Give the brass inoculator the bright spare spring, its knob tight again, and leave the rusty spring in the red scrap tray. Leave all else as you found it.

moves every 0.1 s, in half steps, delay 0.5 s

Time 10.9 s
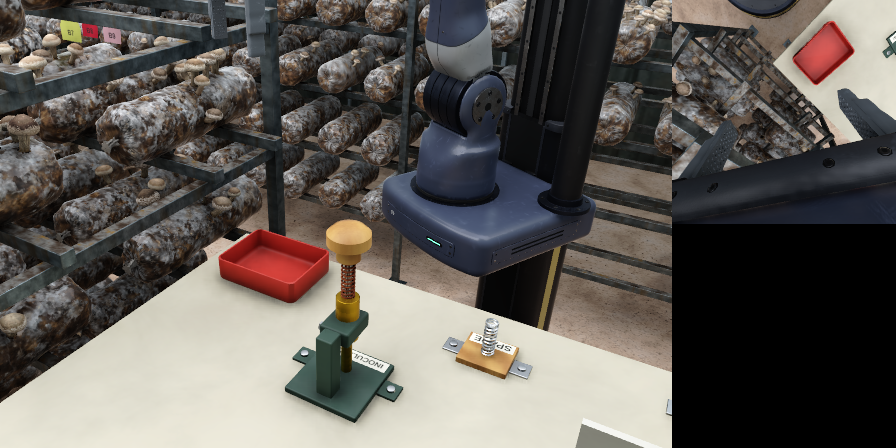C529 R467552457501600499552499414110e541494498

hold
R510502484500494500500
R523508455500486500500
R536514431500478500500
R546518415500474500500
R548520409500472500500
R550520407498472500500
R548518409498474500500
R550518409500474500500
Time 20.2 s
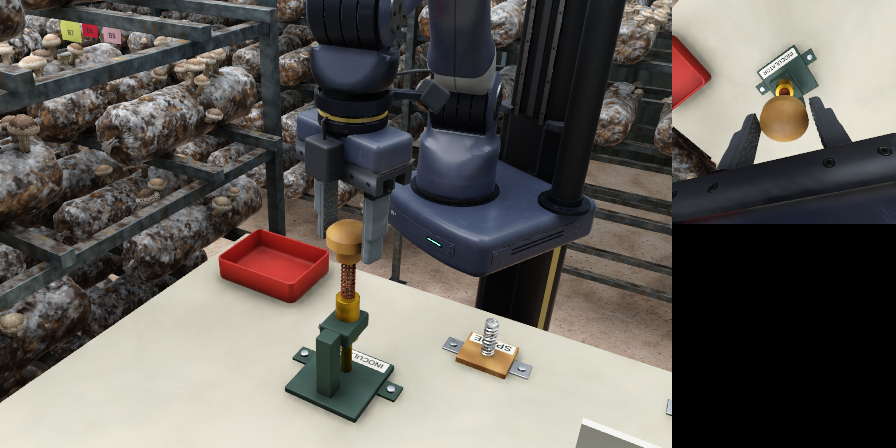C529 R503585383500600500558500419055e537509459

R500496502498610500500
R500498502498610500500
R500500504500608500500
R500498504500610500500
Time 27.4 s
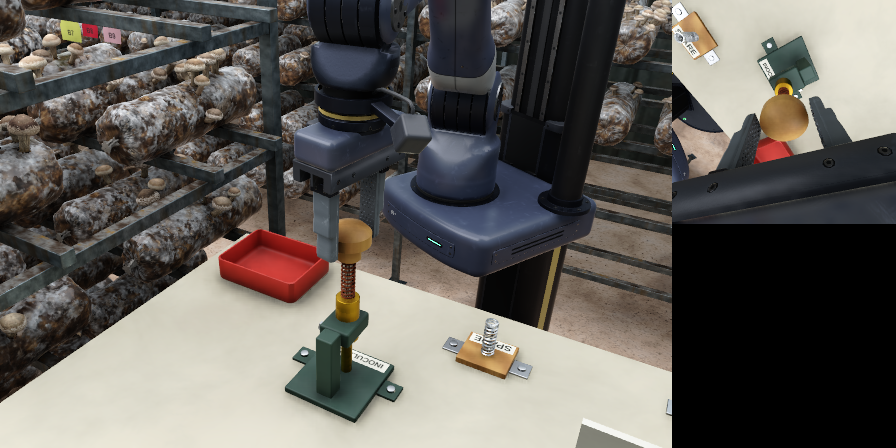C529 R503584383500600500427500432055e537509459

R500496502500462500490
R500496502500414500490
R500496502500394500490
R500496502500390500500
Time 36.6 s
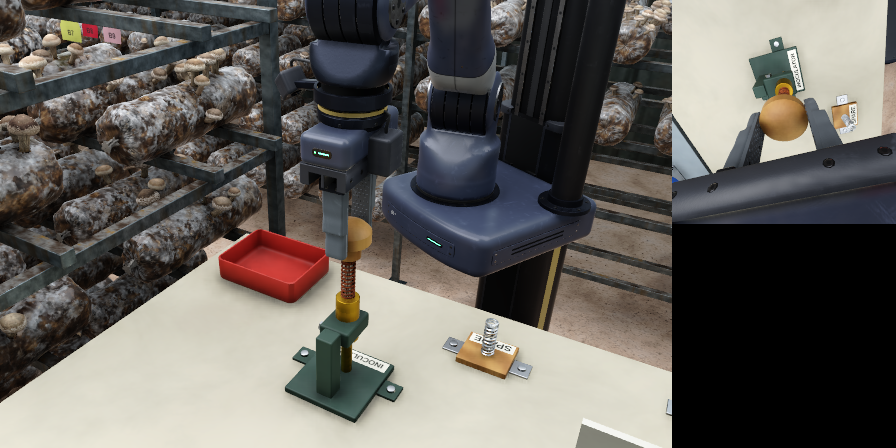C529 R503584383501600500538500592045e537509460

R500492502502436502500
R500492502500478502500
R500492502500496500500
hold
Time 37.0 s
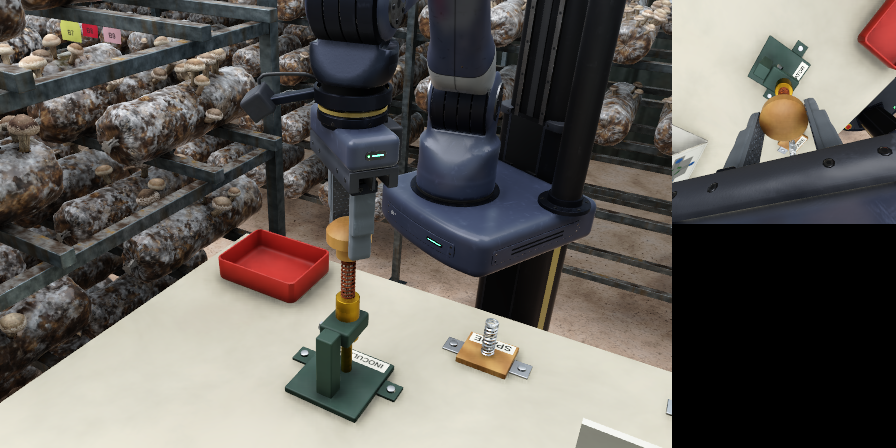C529 R503584383501600500458500591045e537509460

hold
R500494502500504500510
R500496502500514502500
R500500504500550500500
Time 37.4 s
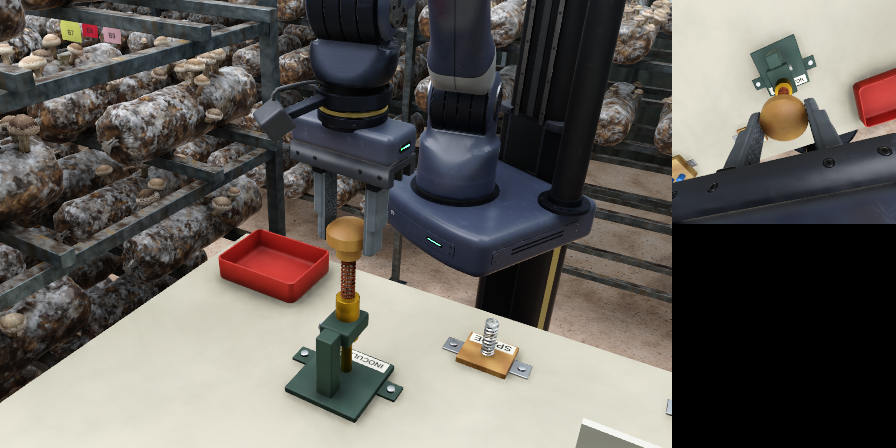C529 R503584383500600500419500559045e537509459

R500502504500588500500
R500500504500606500500
R502500502498608500500
R500500502498610500500
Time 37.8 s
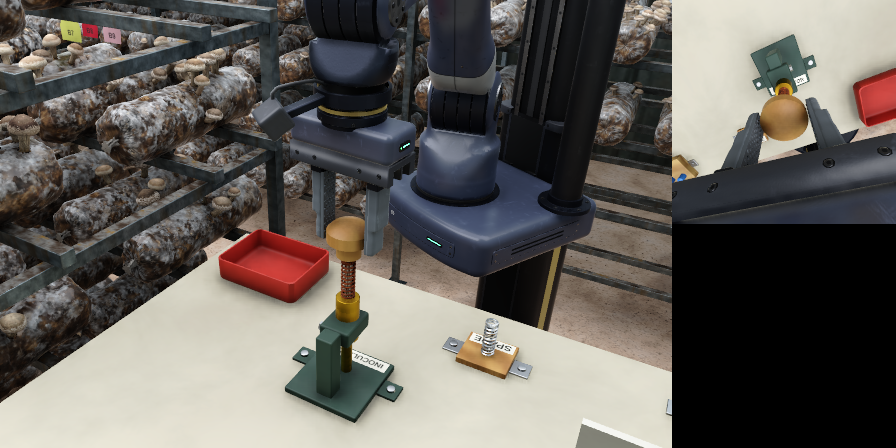C529 R503583383500600500421500561052e536509459

R500498504500610500500
R500498504500610500500
R500498502500610500500
R500498502498610500500
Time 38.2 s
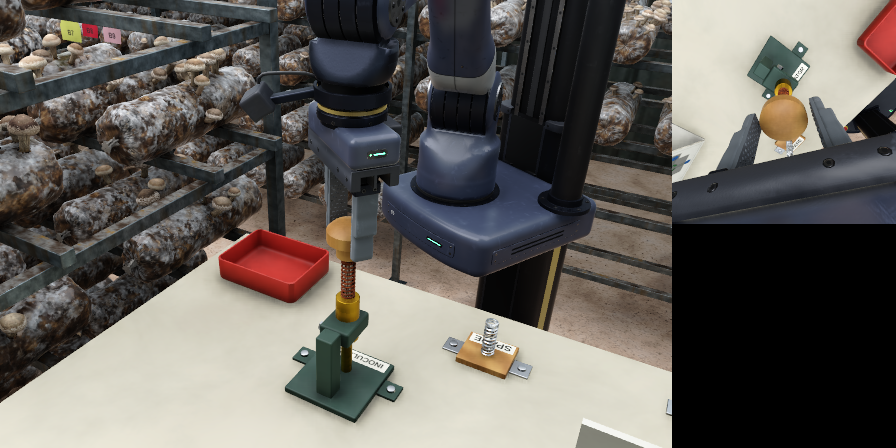C529 R503583383500600500474500597055e536509459

R500498504498608502500
R500498504500608500500
R500498502500608500500
R500500502498610500500
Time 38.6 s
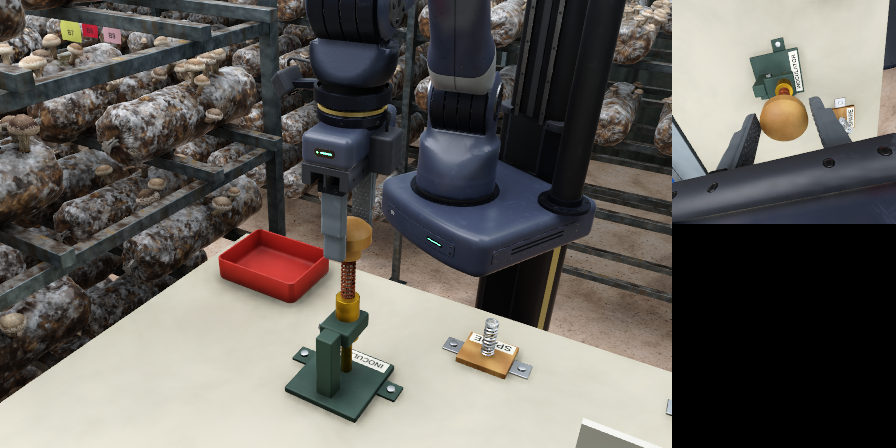C529 R503583383500600500554500584055e537509459

R500498504498610500500
R500498504498610500500
R500498502500610500500
R500498502500610500500
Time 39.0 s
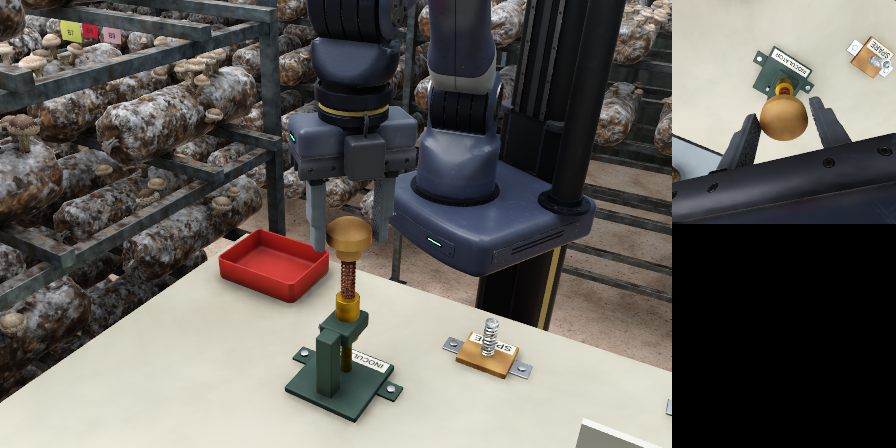C529 R503583383500600500598500518055e537509459

R500498502498610500500
R500498504498610500500
R500498504498610500500
R500498502500608500500
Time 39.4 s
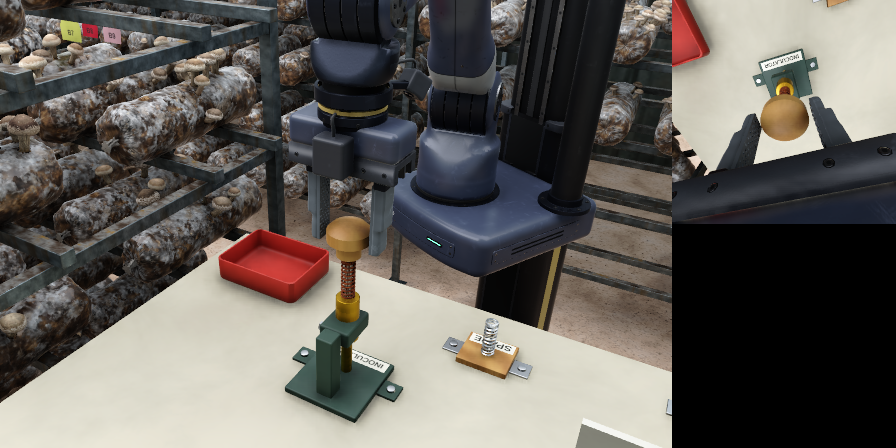C529 R503584383500600500580500440055e537509460

R500498502500610500500
R500498502498608502500
R500498504498610502500
R500498504498608500500
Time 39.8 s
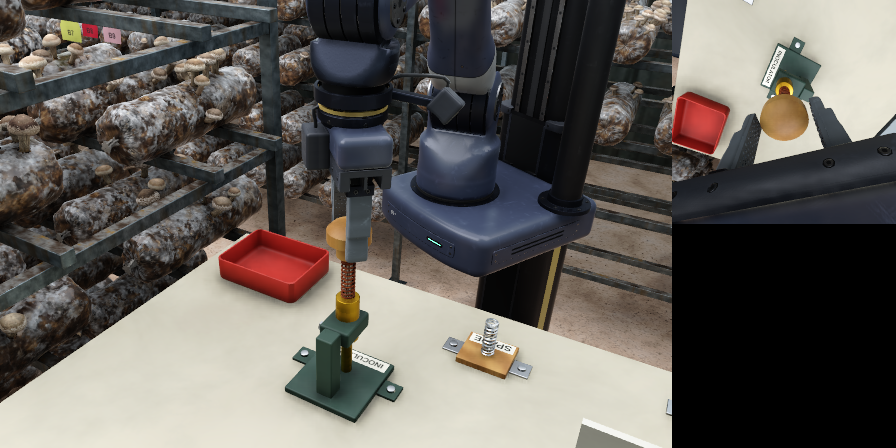C529 R503584383500600500510500401055e537509459

R500498502498608500500
R500498502498608500500
R502498502500602500460
R500498504500566500460
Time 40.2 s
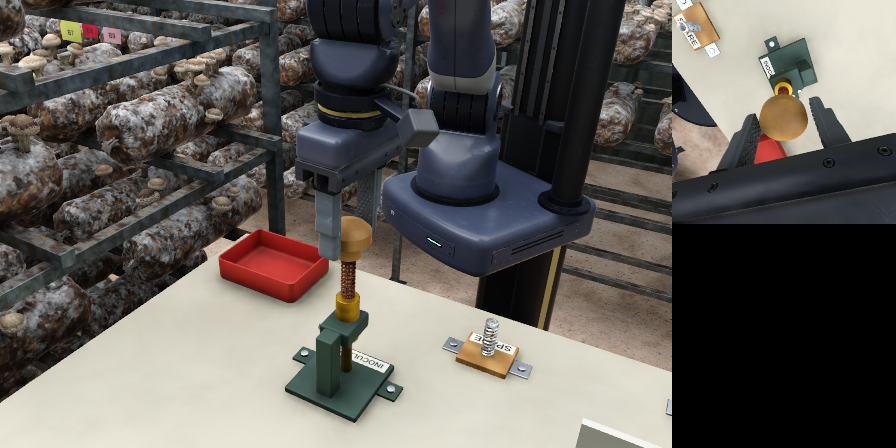C529 R503583383500600500433500425055e537509459

R500498502500522500460
R500498502500462500460
R500498502500414500490
R500498502500392500490
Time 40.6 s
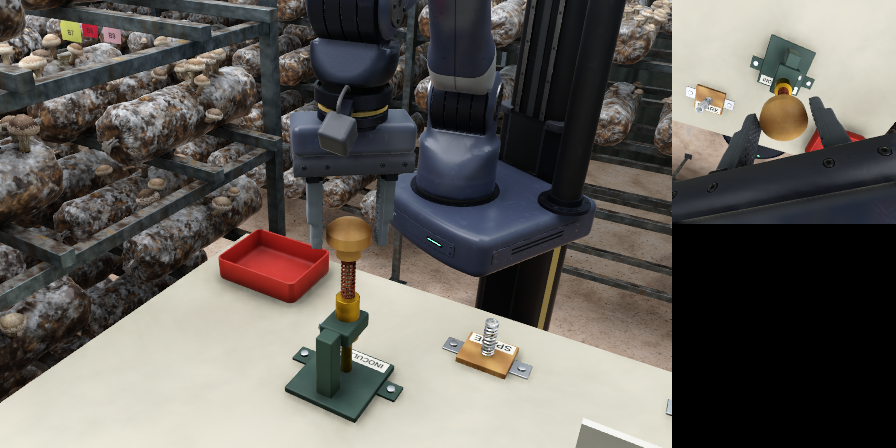C529 R503583383500600500400500497055e537509459

R500498502500388500490
R500498502500388500500
R500496504502392500500
R500496504502390500500
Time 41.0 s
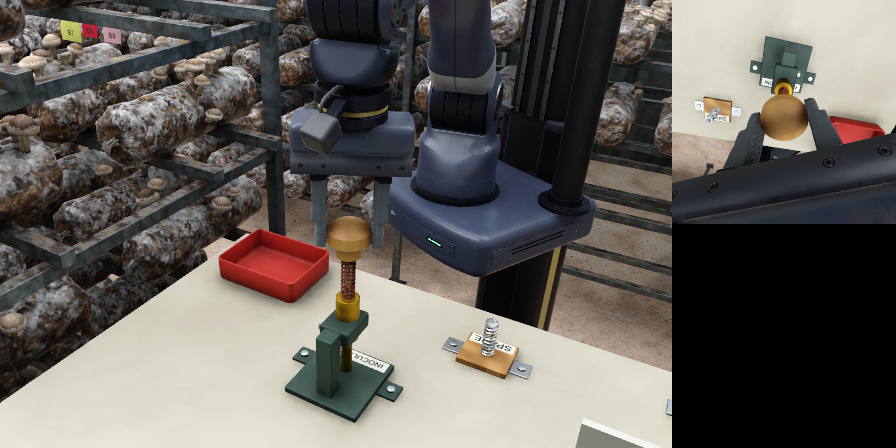C529 R503583383500600500400500496045e537509459

R500496504502390500500
R500496504502390500500
R500496504502388500500
R500496504504390500500
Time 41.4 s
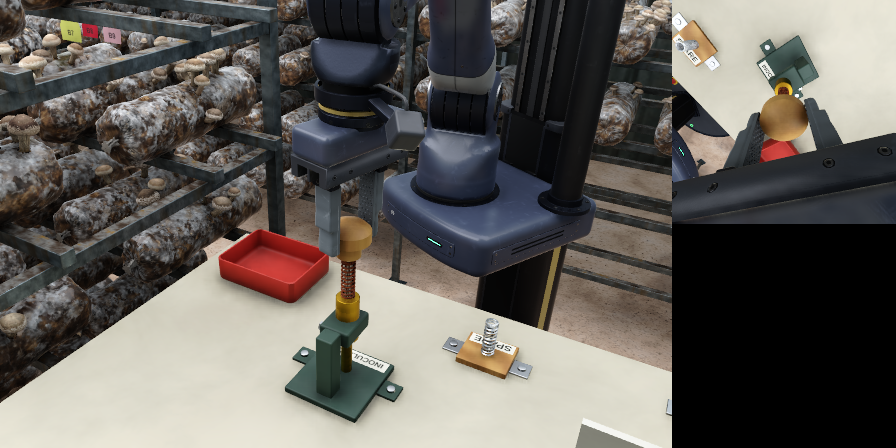C529 R503583383500600500436500423045e537509459

R500496504504390500500
R500496504502388500500
R500496504502390502500
R500496504502388502500
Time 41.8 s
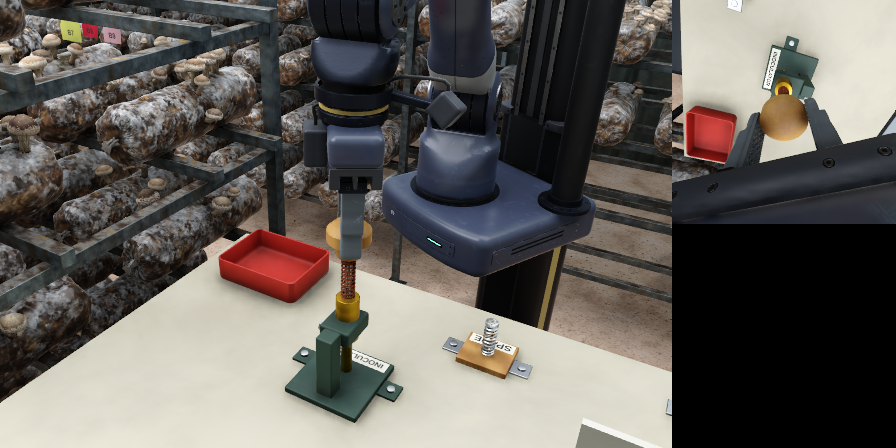C529 R503583383500600499504499400045e537509460

R500494504502388502500
R500494504502390502500
R500494504502390502500
R500494504502390502500
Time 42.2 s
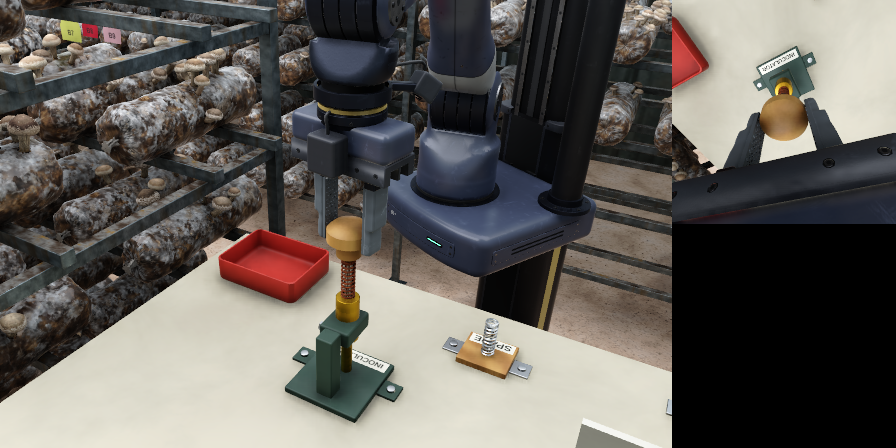C529 R503583383500600499583499444045e537509460

R500494504500388502500
R500494504500390502500
R500494504500390500500
R500494504500388500500
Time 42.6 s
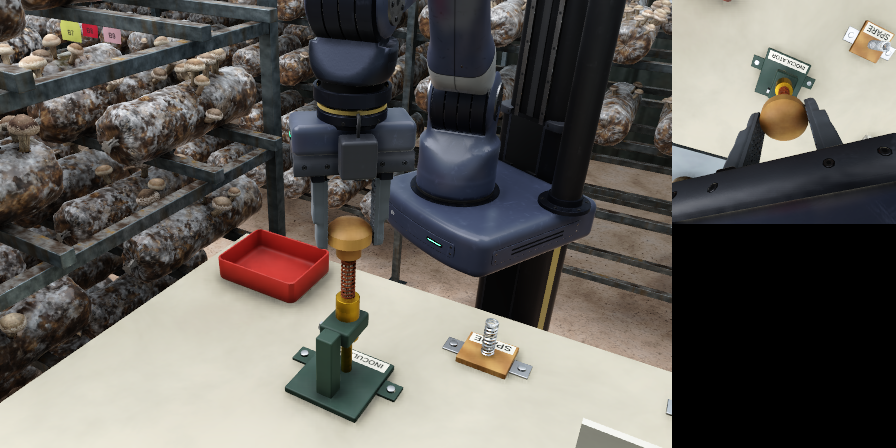C529 R503583383501600500597499523045e537509460

R500494504500390502500
R500494504502390500500
R500496502502390500500
R500498502500388500500
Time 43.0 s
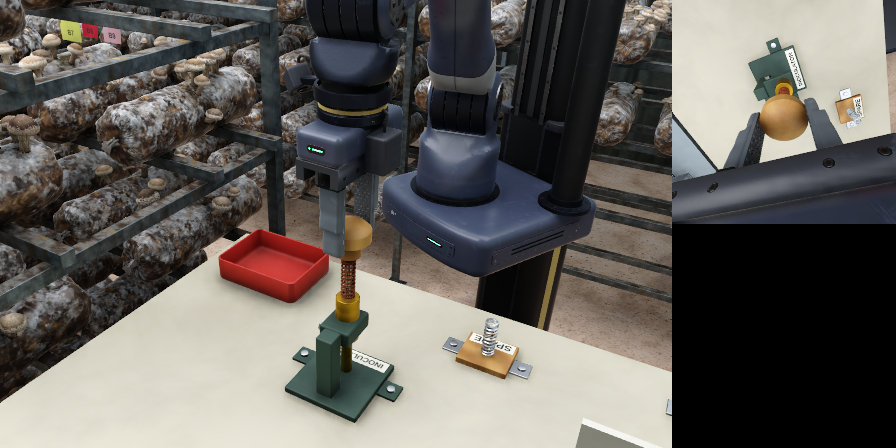C529 R503583383500600500548500588045e537509460

R500498502500398500500
R500498502500436500500
R500498502500476500500
hold
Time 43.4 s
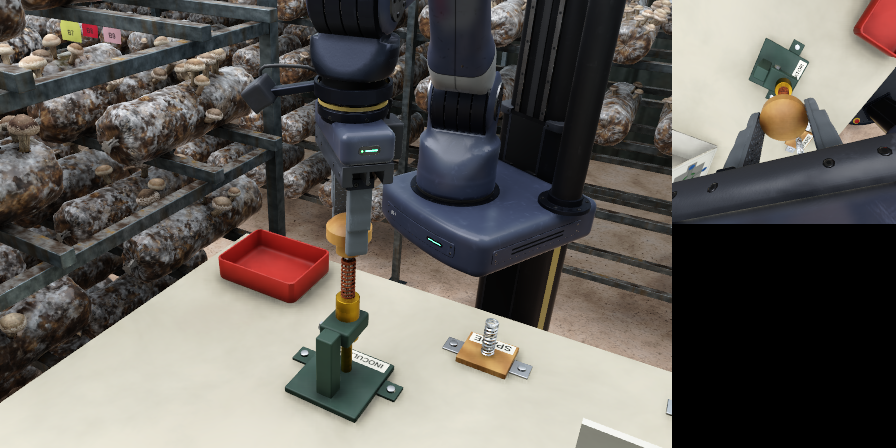C529 R503583383500600500467500594045e537509460

hold
R500480504
R502464506
R504464518
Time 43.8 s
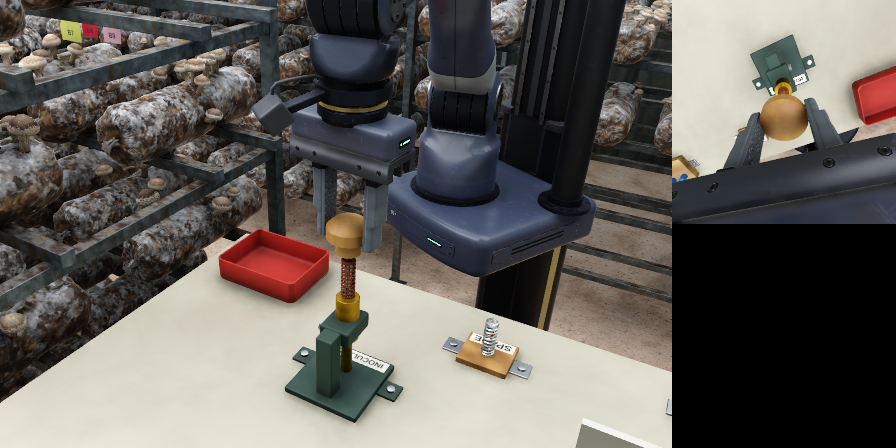C529 R503582383500600500420500559045e537509459

R507480536500502500500
R512504564500504500500
R516530586500504500500
R516548590500504500500
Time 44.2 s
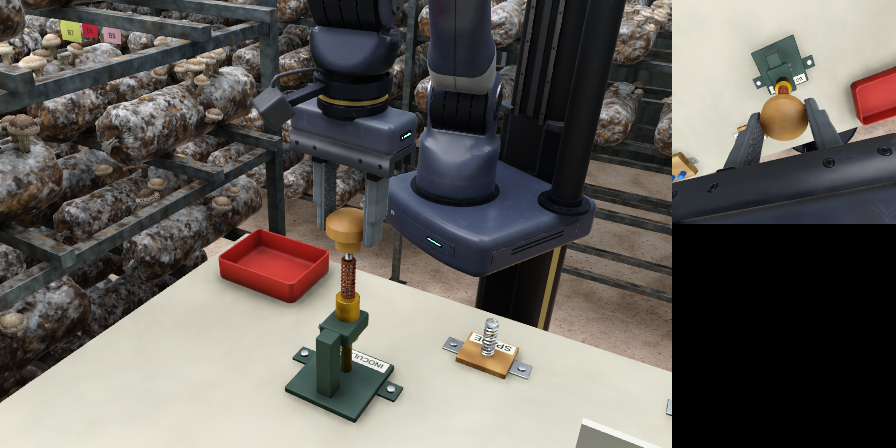C529 R503580383500600500419500559045e537509460

R514562586500504500500
R514572576502504500500
R514580568502504500500
R509588556500504500500
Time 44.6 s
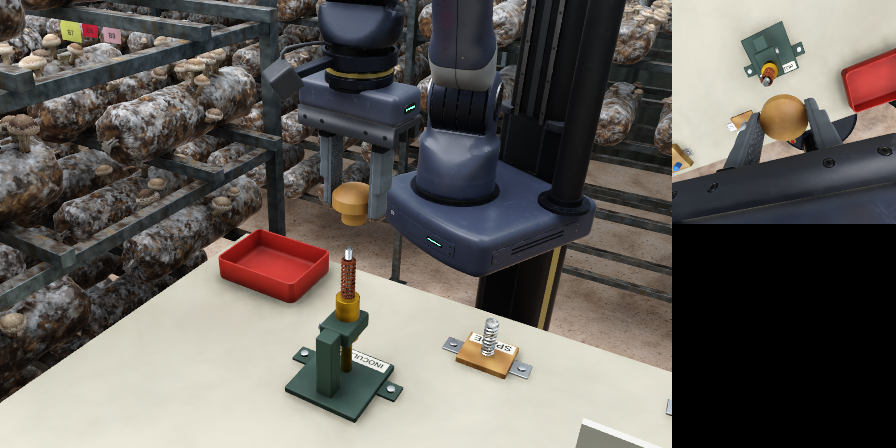C529 R505578393500600500420500561045e539504467

R507592544500504500500
R507588530
R504582520
R500564510
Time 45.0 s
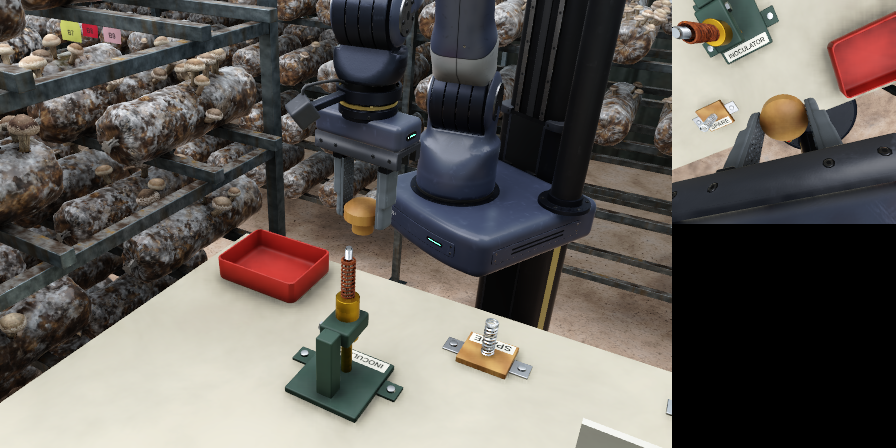C529 R508593410500600500422500563045e543499478

R500548504
R500536502
R500526502
R500514502
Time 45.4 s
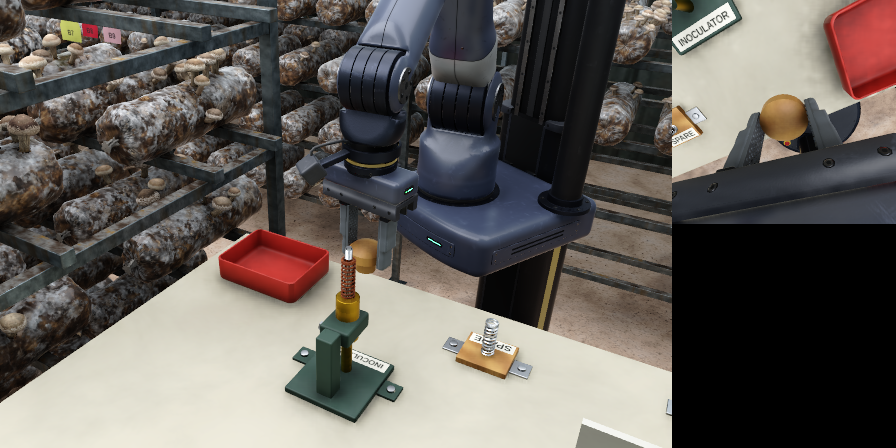C529 R510613419500600501424500565045e541499477

hold
hold
R500498502
hold
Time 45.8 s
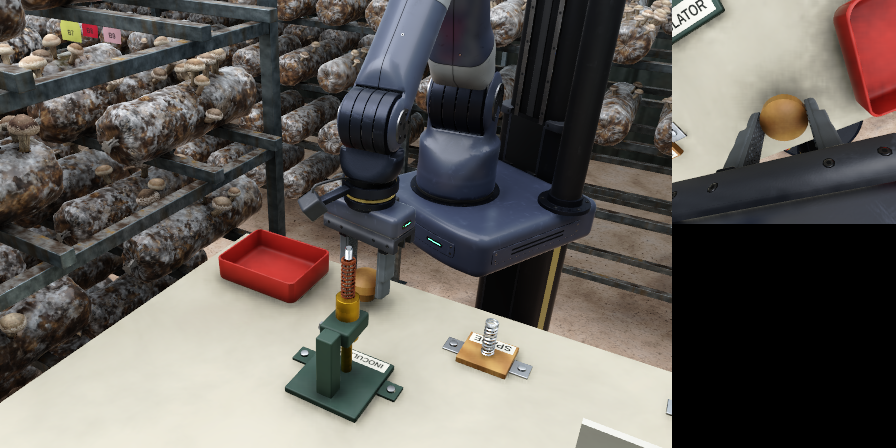C529 R510623419500600501424499565045e538502471

hold
hold
R500500502500500500519
hold
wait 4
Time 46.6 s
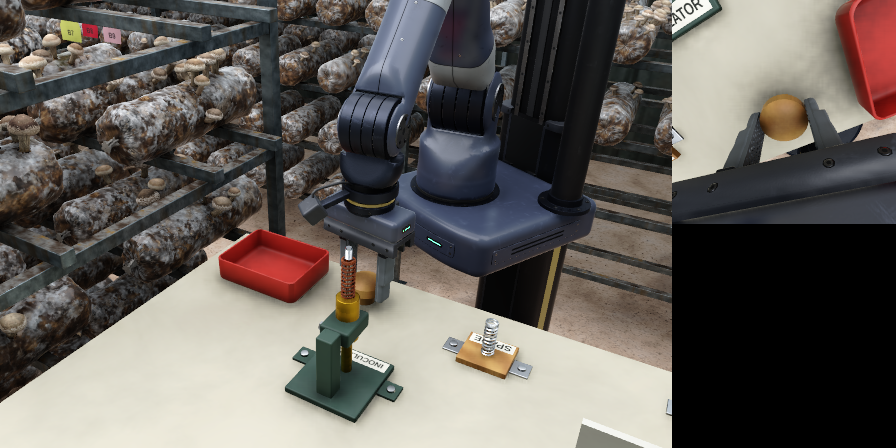C529 R510624420500600501424499565045e538503470

R500486502
R500460502
R500438498498500500470
R498430494
R496428480
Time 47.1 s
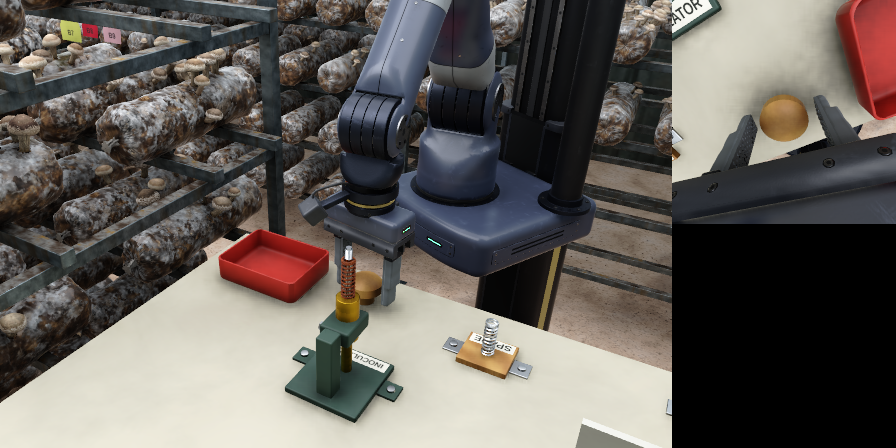C529 R510624420500600501424499565064e538503470

R491422456500498500500
R488418436500496500500
R486420428502494500500
R484420422500494500500
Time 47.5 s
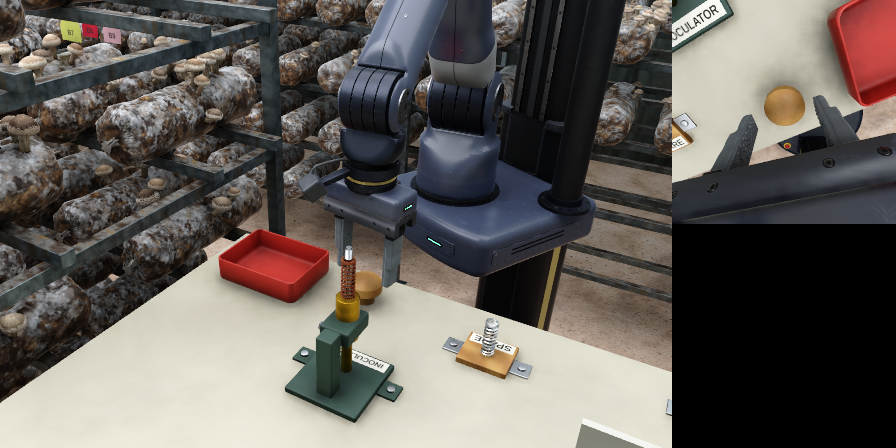C529 R510615419500600500424500565058e540501474

R484426420500496500500
R484434424500496498500
R486448430
R489472444500498500500
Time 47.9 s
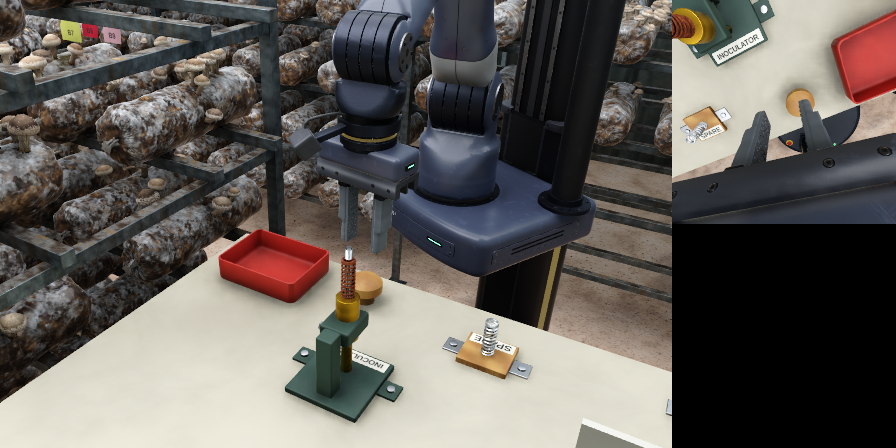C529 R508598408500600500422500563034e542499476

R493504462
R496530482498498500500
R498548494
R500554500
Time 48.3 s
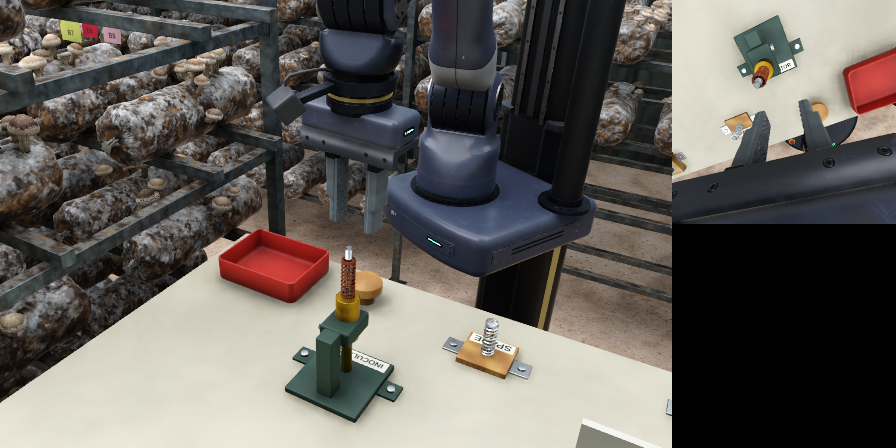C529 R505583393500600500420500560034e539504467

R500548502
R500534504
R500516504
hold
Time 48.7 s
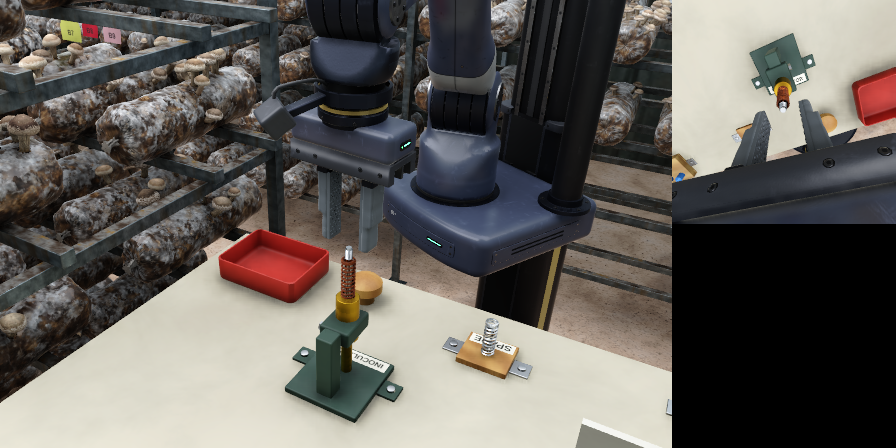C529 R503584383500600500419500559034e537509459

hold
R500496502500500500466
hold
hold
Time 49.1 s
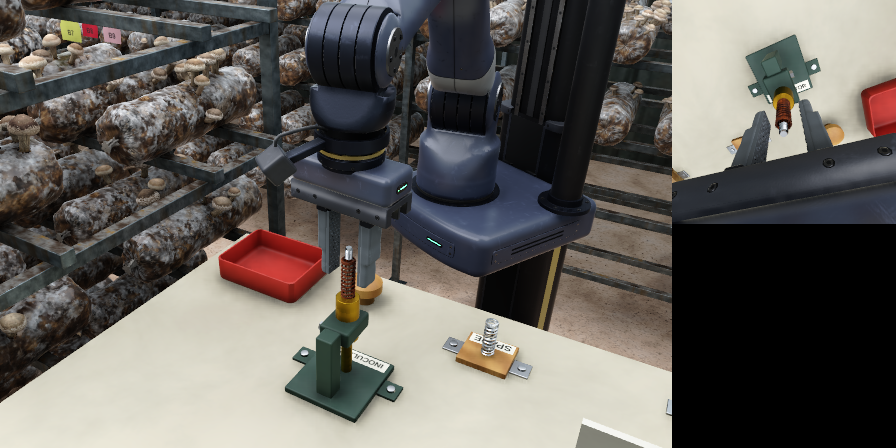C529 R503594384500600500419500559034e536510457

hold
hold
hold
hold
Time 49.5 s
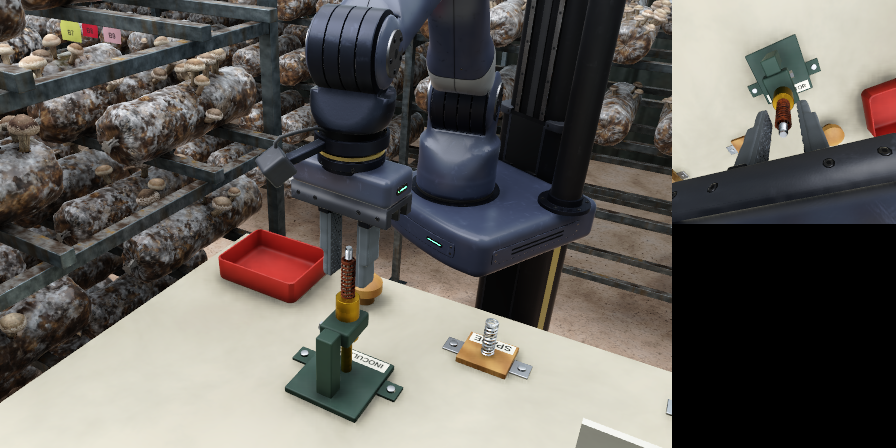C529 R503594384500600500419500559025e536510457

hold
R500476502
R500454502
R500442504
R500444504
R500444502
R500446504
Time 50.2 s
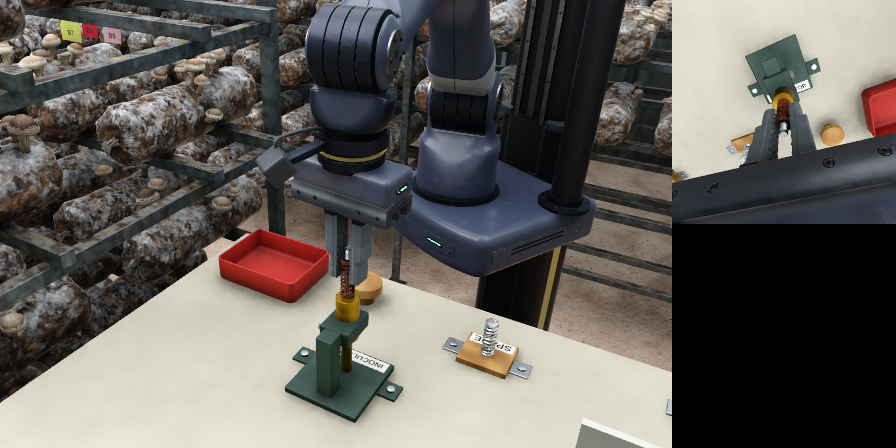C529 R503594383500600500419500559015e536510457

R494458518500504500500
R483474536500506500500
R468500563500512500500
R454520583500518500500
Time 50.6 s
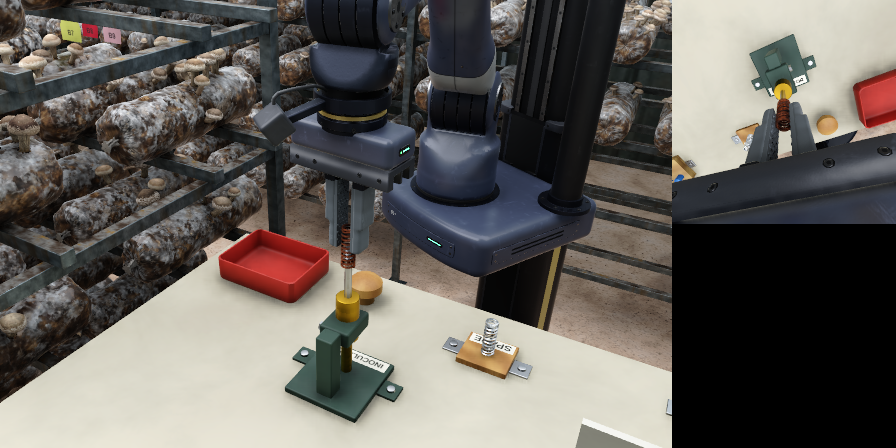C529 R503583384500600500419500559015e537509460

R450534595500520500500
R452540593500520502500
R452546591500520502500
R452552591500522500500
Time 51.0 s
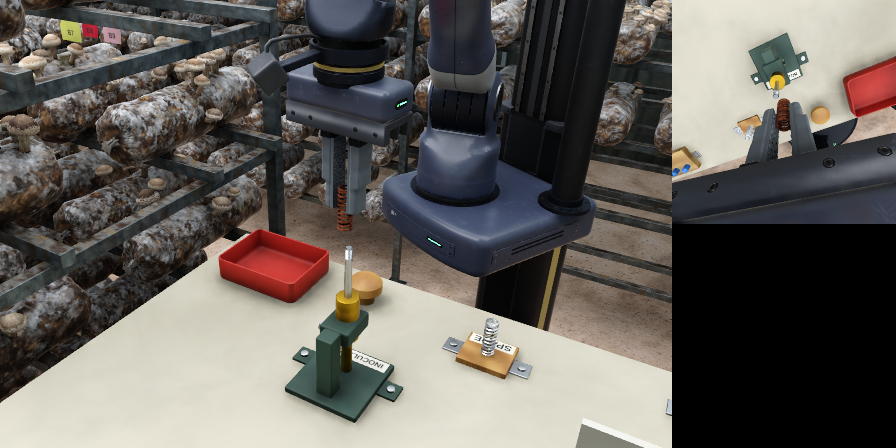C529 R501574387500600500421500561015e537507463

R454558585500522500500
R456564583502520500500
R464568573502518500500
R471568557500516502500
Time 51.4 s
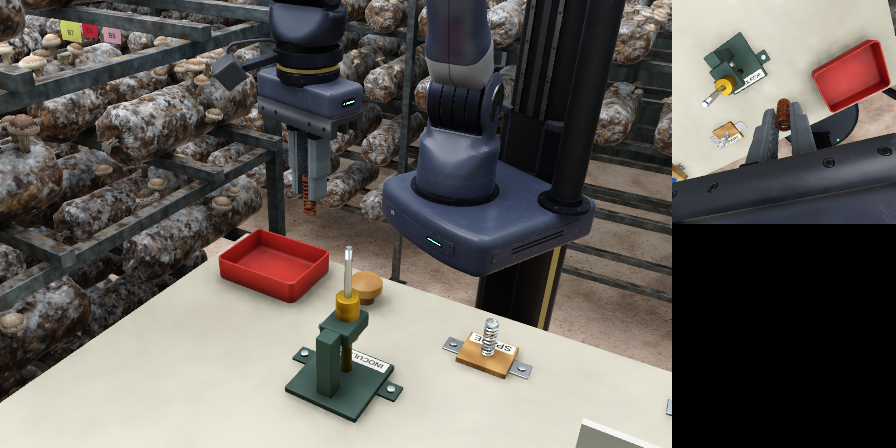C529 R491581406500600500430500572015e536501475

R481562536500510502500
R490548518
R496528508500502500500
hold
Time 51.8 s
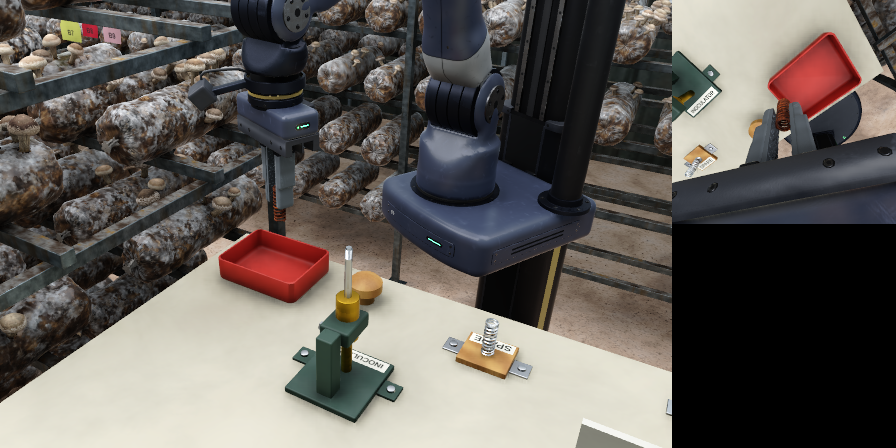C529 R481594425501600500443500582015e533500481

hold
hold
hold
hold
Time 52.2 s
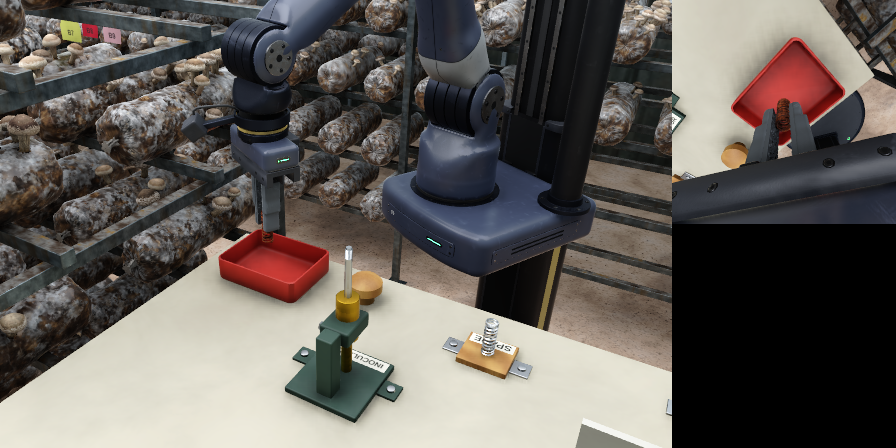C529 R477607433500600500450500586015e529501481

R502498500
hold
R500498500
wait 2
R502520502
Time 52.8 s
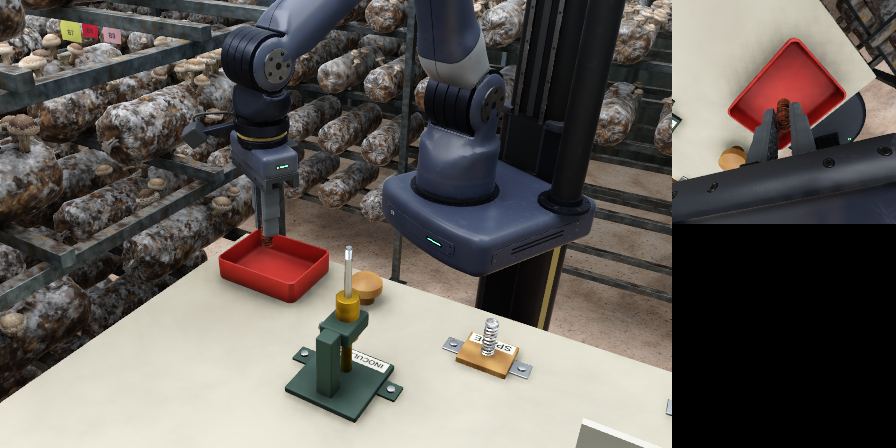C529 R477609434500600500450500587015e528502480

R502540502
R500546500
R500540502
R500530502
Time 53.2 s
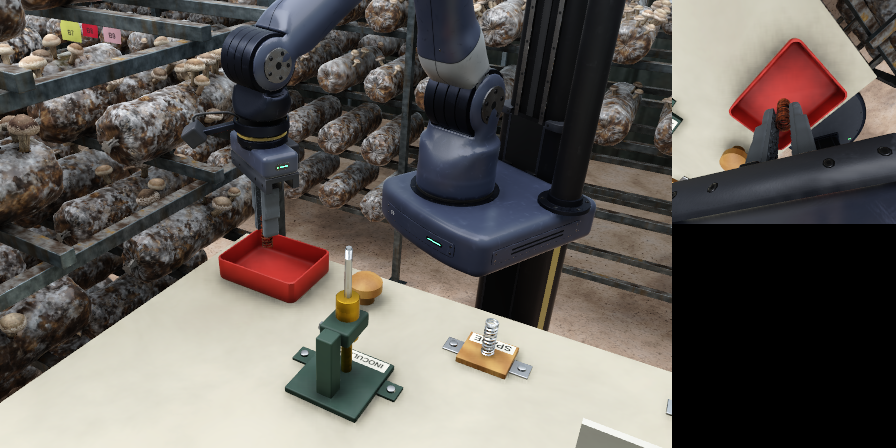C529 R477608433500600500450500587015e528502480

R500520502500500500519
R500508502
R502502502
hold
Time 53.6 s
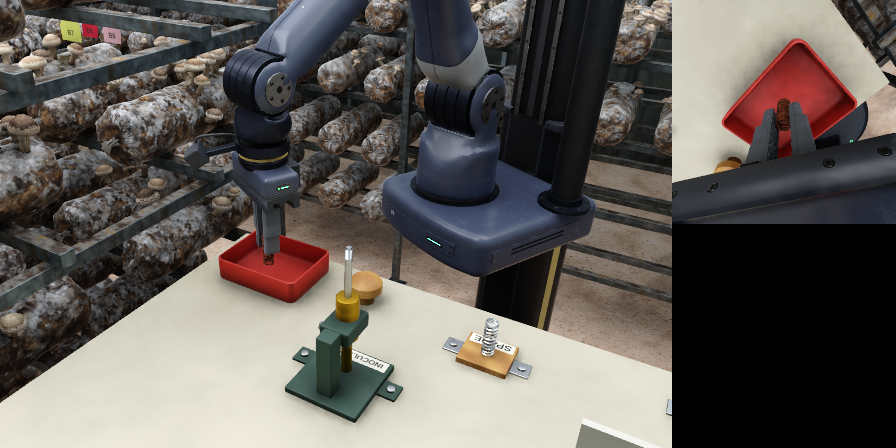C529 R477616433500600500450500587015e525504477

hold
hold
R500470502
R500444502
